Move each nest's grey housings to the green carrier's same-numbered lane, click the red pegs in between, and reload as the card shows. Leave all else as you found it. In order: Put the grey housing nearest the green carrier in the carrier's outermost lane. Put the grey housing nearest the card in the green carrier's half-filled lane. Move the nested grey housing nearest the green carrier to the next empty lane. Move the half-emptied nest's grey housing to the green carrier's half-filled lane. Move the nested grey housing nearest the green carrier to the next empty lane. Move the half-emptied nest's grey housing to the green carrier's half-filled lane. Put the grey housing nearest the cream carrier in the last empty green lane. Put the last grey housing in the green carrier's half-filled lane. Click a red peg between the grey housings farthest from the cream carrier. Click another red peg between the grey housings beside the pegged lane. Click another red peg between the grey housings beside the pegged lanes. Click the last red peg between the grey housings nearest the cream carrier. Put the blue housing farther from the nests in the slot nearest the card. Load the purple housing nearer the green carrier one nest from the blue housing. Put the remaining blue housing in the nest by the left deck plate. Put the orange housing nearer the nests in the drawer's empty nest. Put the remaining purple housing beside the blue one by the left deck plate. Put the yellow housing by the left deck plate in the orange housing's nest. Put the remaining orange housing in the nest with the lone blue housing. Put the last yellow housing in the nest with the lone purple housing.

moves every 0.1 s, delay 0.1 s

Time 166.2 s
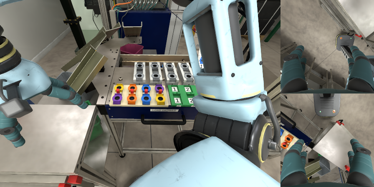C548 R448560286501600500425501434112t519434631i519566631m481566631r481434631e521500312 L366513205500600500575500567112t519566631i519434631m481434631r481566631e422498170 E458548

Re495475504 L502474500e500471498
Re495477504 L502475500e500473498
Re495480503 L502478499e500477499
R501498500e495484503 L502480499e499480500
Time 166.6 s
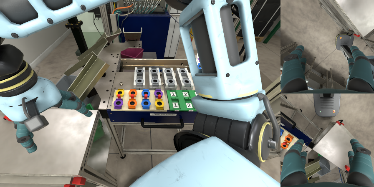C548 R448569286501600500425500434112t519434631i519566631m481566631r481434631e519502313 L366515205500600500575500567112t519566631i519434631m481434631r481566631e422498169 E458548

Re496487502 L502483500e499484501
Re497489502 L502486500e499486501
L502489500e499489501
R502499500 L502492500e499492501
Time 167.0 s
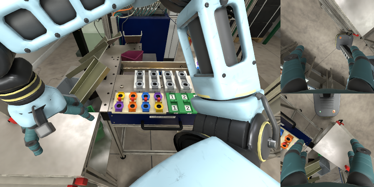C548 R448573286500600500425500434112t519434631i519566631m481566631r481434631e518502314 L366515205500600500575500567112t519566631i519434631m481434631r481566631e422497169 E458548

L502494500
hold
hold
hold
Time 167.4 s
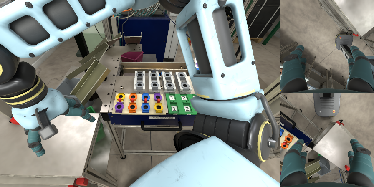C548 R449575286500600500425500434112t519434631i519566631m481566631r481434631e518502314 L366515205500600500575500567112t519566631i519434631m481434631r481566631e422497169 E458548

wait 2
R502498501499500501500
R504496502496499502500e505508512
R506493506493498503500e511516523
R508491511489498504500e517525534 L502499500
R511489519487499506500e525535542
